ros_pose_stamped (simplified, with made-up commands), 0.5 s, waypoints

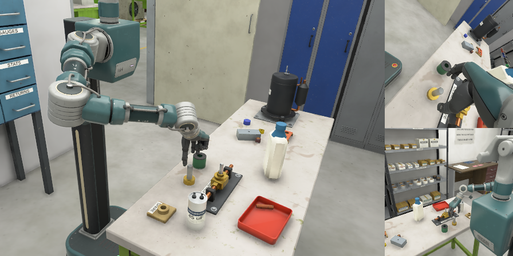R 480 -129 949, -1 0 -100, -2 100 0, 73, tips 15 3 124, 24 91 126, 7 91 125, -10 40 66, -21 39 59. Base. Camera 854 -996 1525, -36 82 -44, 90 43 7
pose: {position: {x: 0.4796, y: -0.1289, z: 0.9488}, orientation: {x: 0.010, y: -1.000, z: -0.001, w: 0.005}}
gripper: {position: 0.0728}
thumb: {thumb_x: 0.0148, thumb_y: 0.0029, thumb_z: 0.1242}
index: {index_x: 0.0242, index_y: 0.0906, index_z: 0.1255}
middle: {middle_x: 0.0066, middle_y: 0.0909, middle_z: 0.1252}
ring: {ring_x: -0.0097, ring_y: 0.0400, ring_z: 0.0659}
little: {little_x: -0.0210, little_y: 0.0393, little_z: 0.0593}
base: {forward: 0.0000, left: 0.0000, turn_left: 0.000}

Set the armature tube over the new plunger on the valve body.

pose: {position: {x: 0.4789, y: -0.1288, z: 0.9330}, orientation: {x: 0.010, y: -1.000, z: -0.001, w: 0.007}}
gripper: {position: 0.0730}
thumb: {thumb_x: 0.0149, thumb_y: 0.0029, thumb_z: 0.1242}
index: {index_x: 0.0242, index_y: 0.0910, index_z: 0.1247}
middle: {middle_x: 0.0065, middle_y: 0.0909, middle_z: 0.1251}
ring: {ring_x: -0.0098, ring_y: 0.0400, ring_z: 0.0654}
little: {little_x: -0.0214, little_y: 0.0393, little_z: 0.0586}
base: {forward: 0.0001, left: 0.0000, turn_left: 0.000}
